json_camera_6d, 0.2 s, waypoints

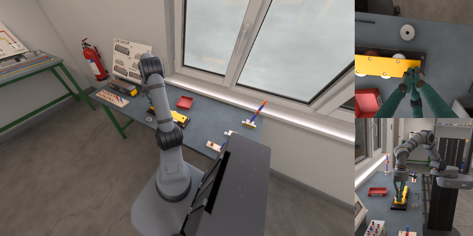R -181 -101 901, 0 65 76, -95 24 -21, 7. Base. Head -59 49. Camera 670, 0 -66 -75
{"arm": {"position": [-0.181, -0.101, 0.901], "rotation": [0.315, 0.720, -0.618, -0.949, 0.237, -0.208], "gripper": 0.007}, "base": [0.000, 0.000, 0.000], "head": [-1.031, 0.854]}

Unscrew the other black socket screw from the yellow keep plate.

{"arm": {"position": [-0.181, -0.102, 0.902], "rotation": [0.740, 0.515, -0.433, -0.673, 0.563, -0.480], "gripper": 0.000}, "base": [0.000, 0.000, 0.000], "head": [-1.031, 0.855]}
